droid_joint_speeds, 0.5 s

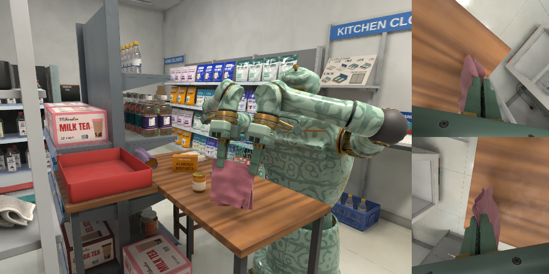R joints 128 2 -80 60 -128 113 94, 668 28 152, 26 12 -96, -91 -30 -28, 3. L joints 132 28 -87 88 131 -115 25, 641 125 152, 29 -1 -96, 92 28 28, 3. Torso joints 106. Base. Camera 1176 509 374, -67 -72 -20, -74 68 2

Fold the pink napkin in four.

[-0.05, -0.11, -0.02, -0.26, -0.24, -0.24, 0.41, 1.00, -0.32, -0.13, 0.33, -0.46, -0.58, 0.27, -0.99, 0.99, 0.000, 0.000, 0.000, 0.000]
